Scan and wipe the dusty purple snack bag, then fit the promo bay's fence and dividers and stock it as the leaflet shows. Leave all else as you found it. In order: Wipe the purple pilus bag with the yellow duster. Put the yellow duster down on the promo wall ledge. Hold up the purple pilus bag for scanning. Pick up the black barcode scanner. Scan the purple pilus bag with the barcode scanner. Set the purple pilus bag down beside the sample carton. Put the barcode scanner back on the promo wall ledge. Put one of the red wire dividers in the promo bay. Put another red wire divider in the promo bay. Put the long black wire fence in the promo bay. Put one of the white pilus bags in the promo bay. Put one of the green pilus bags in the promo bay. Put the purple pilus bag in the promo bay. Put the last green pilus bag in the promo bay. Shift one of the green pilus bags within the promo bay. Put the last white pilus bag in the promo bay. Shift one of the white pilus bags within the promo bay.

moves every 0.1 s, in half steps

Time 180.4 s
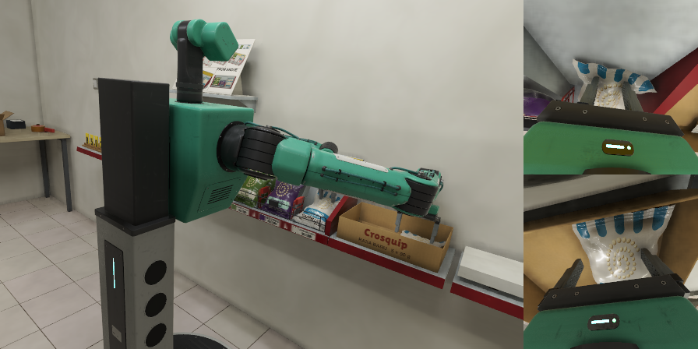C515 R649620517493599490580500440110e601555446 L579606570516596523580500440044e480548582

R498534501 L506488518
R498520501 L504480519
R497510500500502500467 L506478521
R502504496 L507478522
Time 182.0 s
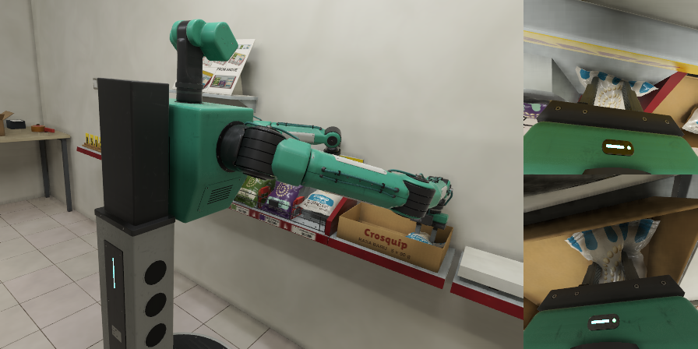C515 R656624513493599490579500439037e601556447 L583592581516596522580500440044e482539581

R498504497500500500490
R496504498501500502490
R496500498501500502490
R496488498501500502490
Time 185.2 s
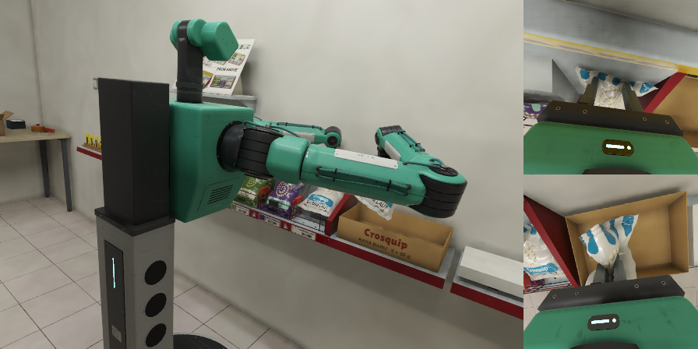C515 R617579525524592531580500440010e599543417 L584592581516596522580500440044e482539581

R397492552524500485500
R400492553522498483500
R398492551524498482500e507514532
R396492551524500482500e509516548 L497496502500500500500
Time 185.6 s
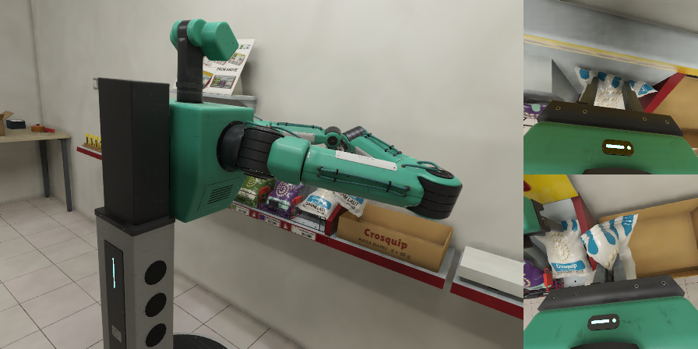C515 R595578536535581546580500440010e600546421 L584592581516596523580500441044e482539581

R397492549522500483500e510522560
R401494554521498484500e509530576
R406498558519498486500e505534591 L500498503
R420500553518500487500e500536590
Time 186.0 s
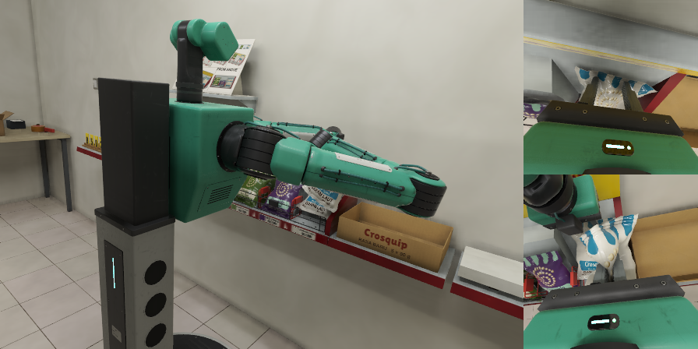C515 R575577548543569558580500440010e602551438 L584592581516596522580500441044e482539580

R441502544516502488500e495532576
R466506528515508484500e493530558
R488508514517514480500e492532539
R501510504521516474500e489530528
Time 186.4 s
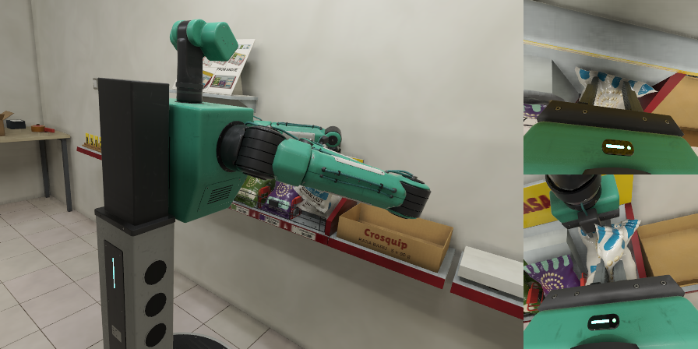C515 R570579553556555562575498434010e601558450 L584592582516596521580500440044e482539580

R506510501521518472500
R507514500520514470500
R510518503520510467500
R508522504520504467500
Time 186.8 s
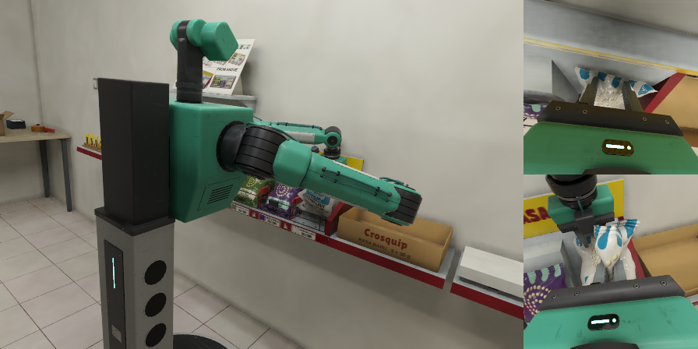C515 R572583554571531563568493427010e598565454 L584592581516596522580500440044e482539581

R506526505519502468500
R502538506512498473500e491522502
R500548507504498482500
R499550508500498493500
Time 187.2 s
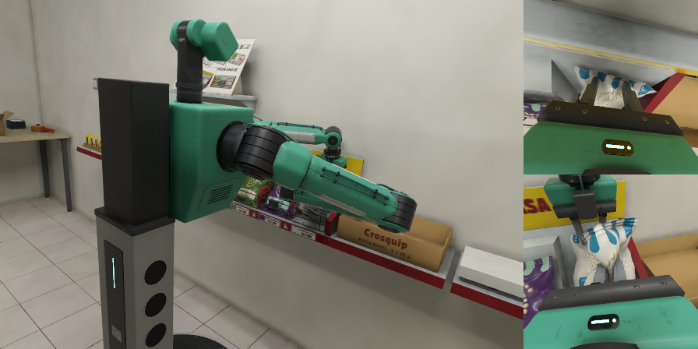C515 R573591555574514565567488427010e596571454 L584592581516596522580500440044e482539580

R497548512493496500500
R497538522486490511500
R498528527480486517500
R498518524482488519500e508476501
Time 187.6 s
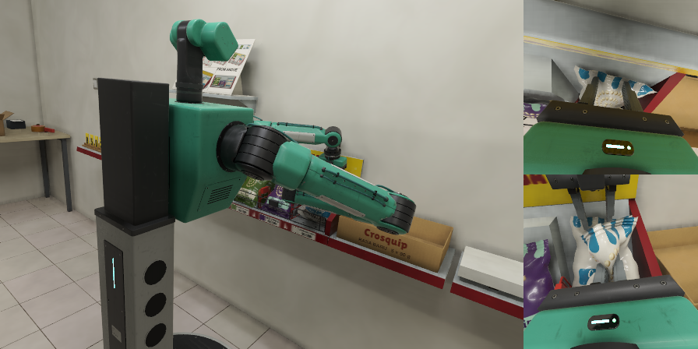C515 R572599559568527568573486433010e596572454 L584592581516596522580500441044e482539580

R496510518486490515500
R497504512
hold
hold
hold
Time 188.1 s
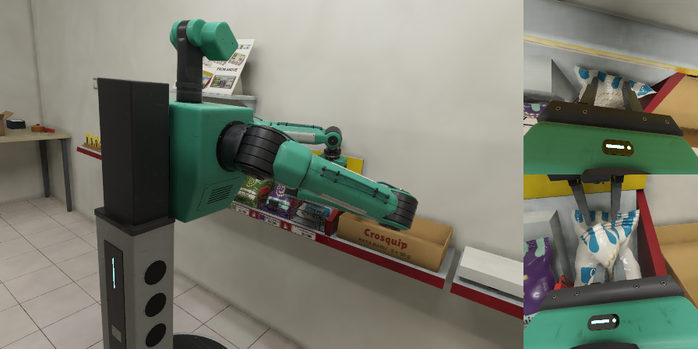C515 R572600561564534569576487436010e597569454 L584592581516596522580500441044e482539580

hold
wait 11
R498498501500500500540
R498498501500500500540
R498498501500500500540
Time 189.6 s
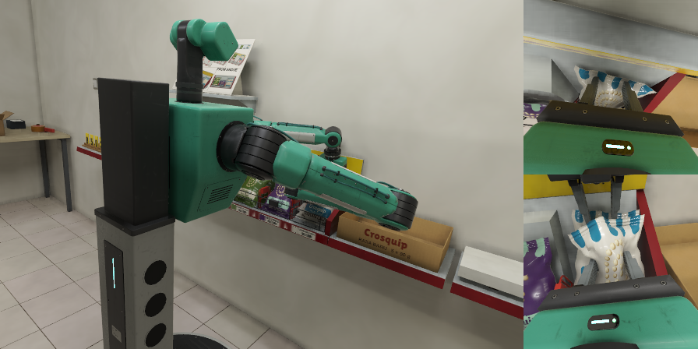C515 R572600561564534569576487436060e597569454 L584592581516596522580500441044e482539580

R498498501500500500540
R497498500500500500540
R497498500500500500523
hold
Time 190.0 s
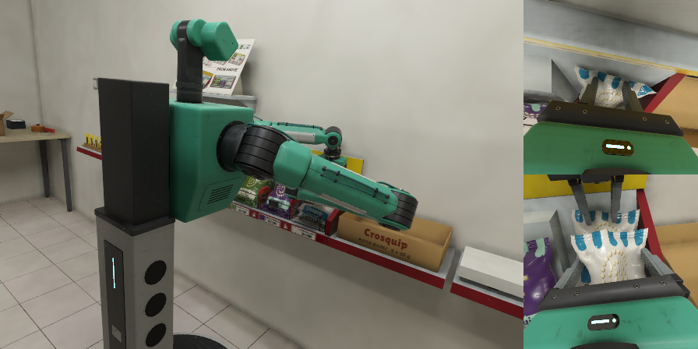C515 R572600562564534569576487436110e597569454 L584592581516596522580500441044e482539580

hold
hold
hold
hold
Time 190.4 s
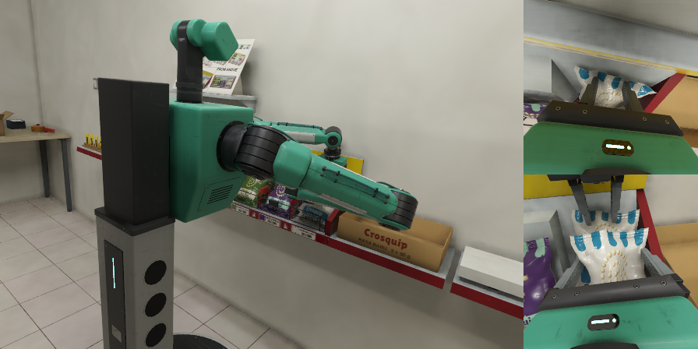C515 R572600562564534569576487436110e597569454 L584592581516596522580500441044e482539580

R490494493
R479488478
R468482467
R463480460
